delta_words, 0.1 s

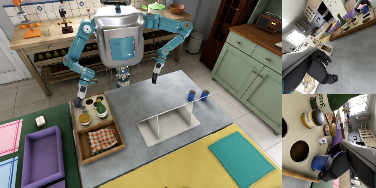R -446 845 716, -57 82 -6, 11 0 -99, 69, tips 15 5 125, 21 89 126, 4 89 125. L 122 786 892, -5 99 -16, 30 17 94, 47, tips 15 -16 124, 21 -78 125, 4 -78 125. Base. Camera 928, 1 73 69, 100 -2 0

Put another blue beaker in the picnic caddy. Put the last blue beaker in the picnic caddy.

R right 10 up 35 away 1 tipaway 1 ccw 1 tipright 1 open 7t500497500i500504500m500504500 L left 1 down 2 near 39 tipaway 2 ccw 3 tipright 1 open 26t500515500i500486500m500485500 B500500500
